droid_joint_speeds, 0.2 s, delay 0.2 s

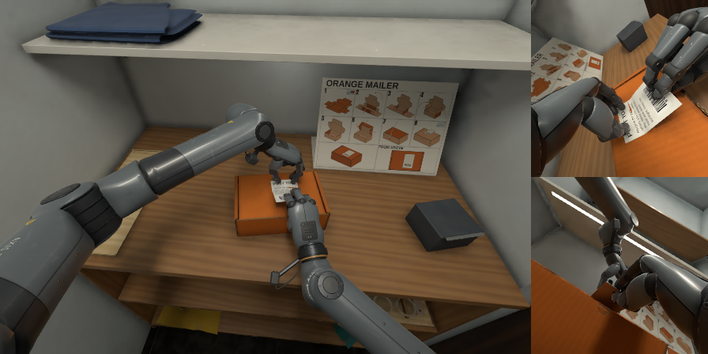R joints -7 32 -41 126 97 40 -86, 519 -62 114, 92 14 -38, 37 6 93, 0, tips 17 39 123, 24 52 125, 6 51 124, -13 42 57. L joints 61 29 -55 82 81 -62 -26, 606 -59 100, 0 -1 -100, -17 99 0, 25, tips 16 -26 123, 25 -67 125, 6 -67 125, -13 -40 67. Torso joints 640. Base. Head 0 46. Camera 131 0 596, 70 0 -72, 0 -100 0

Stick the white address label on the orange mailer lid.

[0.00, 0.00, 0.00, 0.00, 0.01, 0.00, -0.01, 1.00, 0.000, 0.000, 0.000, 0.000, 0.000, 0.000, 0.000, 0.000, 0.000, 0.000, 0.000, 0.000, 0.00, 0.00, 0.00, 0.00, 0.00, 0.00, -0.01, 0.75, 0.005, -0.002, 0.005, 0.000, 0.000, 0.000, 0.000, 0.000, 0.000, 0.000, 0.000, 0.000, -0.002, 0.000, 0.000, 0.00, 0.00, 0.00]
